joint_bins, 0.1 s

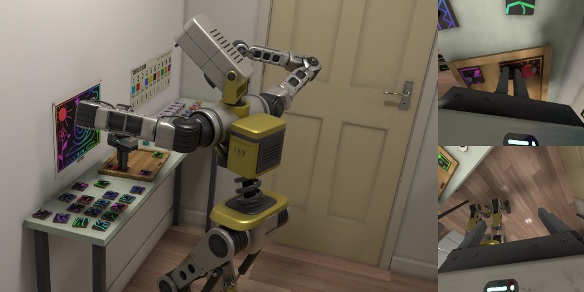R joints -4 107 34 131 -57 100 -131, 269 -300 257, 0 0 -100, 0 -100 0, 110. L joints 96 34 -110 101 -88 73 -17, 438 133 35, 0 0 -100, 99 14 0, 11. Torso joints 355. Base. Camera -942 1292 904, 57 -72 -39, -76 -65 9

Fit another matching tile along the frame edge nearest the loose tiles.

128 128 128 128 128 128 128 255 128 128 128 128 128 127 128 1 128 128 128 128
